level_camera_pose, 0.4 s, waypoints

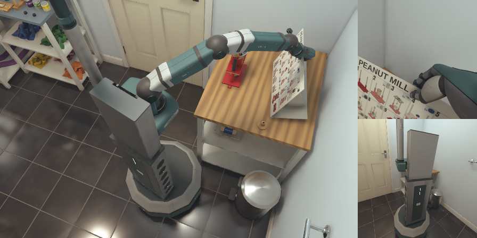R 569 1085 984, 8 92 39, 98 0 -20, 0, tips 15 41 124, 24 55 125, 7 52 126. Base. Camera 2125, -5 86 51, 100 6 0
R642771496508592539598500480000t500500500i500500500m500500500 B500500500

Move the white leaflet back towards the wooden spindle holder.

R651775494509591540598500479000t501519492i499494498m498488494
